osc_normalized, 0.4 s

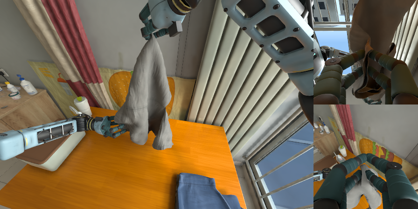R 537 88 697, 69 55 -47, 63 -78 0, 0, tips 19 -3 131, 19 6 132, -19 4 131, -19 -12 132. L 458 211 325, 0 -100 4, 100 0 0, 0, tips 19 10 129, 19 -7 128, -19 -8 129, -19 8 129. Base. Head 8 40. Camera 139 14 749, 76 11 -64, 14 -99 0

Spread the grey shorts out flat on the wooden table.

[-0.041, -0.118, -0.148, 0.005, -0.003, 0.057, 1.00, 0.000, 0.000, 0.000, 0.000, 0.000, 0.000, 0.000, 0.000, 0.000, 0.000, 0.000, 0.000, -0.054, 0.276, 0.143, 0.205, -0.001, -0.011, 1.00, 0.000, 0.000, 0.000, 0.000, 0.000, 0.000, 0.000, 0.000, 0.000, 0.000, 0.000, 0.000, 0.000, 0.000, 0.000, 0.000, 0.000]
